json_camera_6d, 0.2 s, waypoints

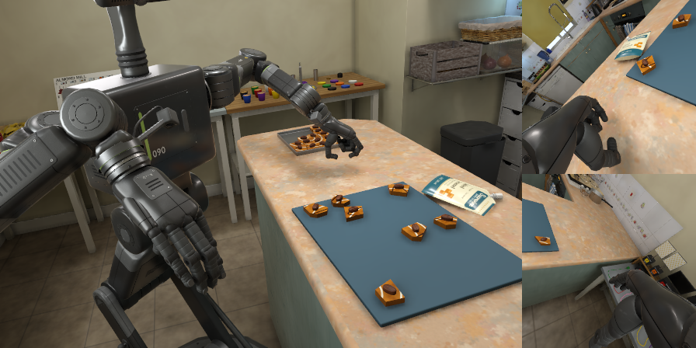R -105 118 548, 10 90 42, 79 18 -59, 96, tips 15 -12 123, 21 106 124, 4 106 125, -13 107 122, -28 104 102. L 254 -46 1218, 10 90 42, -99 9 6, 18, tips 17 -23 107, 17 -70 108, 6 -43 74, -10 -40 66, -21 -39 60. Base. Camera 1458, -10 -90 -42
{"right": {"position": [-0.105, 0.118, 0.548], "rotation": [0.605, -0.392, 0.694, 0.790, 0.183, -0.585], "gripper": 0.096, "thumb": [0.015, -0.012, 0.123], "index": [0.021, 0.106, 0.124], "middle": [0.004, 0.106, 0.125], "ring": [-0.013, 0.107, 0.122], "little": [-0.028, 0.104, 0.102]}, "left": {"position": [0.254, -0.046, 1.218], "rotation": [-0.016, 0.427, -0.904, -0.994, 0.088, 0.059], "gripper": 0.018, "thumb": [0.017, -0.023, 0.107], "index": [0.017, -0.070, 0.108], "middle": [0.006, -0.043, 0.074], "ring": [-0.010, -0.040, 0.066], "little": [-0.021, -0.039, 0.060]}, "base": [0.000, 0.000, 0.000]}

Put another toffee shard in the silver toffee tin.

{"right": {"position": [-0.104, 0.118, 0.547], "rotation": [0.604, -0.392, 0.694, 0.790, 0.182, -0.585], "gripper": 0.096, "thumb": [0.015, -0.012, 0.123], "index": [0.021, 0.106, 0.124], "middle": [0.004, 0.106, 0.125], "ring": [-0.013, 0.107, 0.122], "little": [-0.028, 0.104, 0.102]}, "left": {"position": [0.241, -0.014, 1.153], "rotation": [-0.232, 0.428, -0.874, -0.967, -0.002, 0.255], "gripper": 0.018, "thumb": [0.016, -0.023, 0.107], "index": [0.017, -0.071, 0.108], "middle": [0.006, -0.044, 0.074], "ring": [-0.010, -0.041, 0.066], "little": [-0.021, -0.039, 0.060]}, "base": [0.000, 0.000, 0.000]}
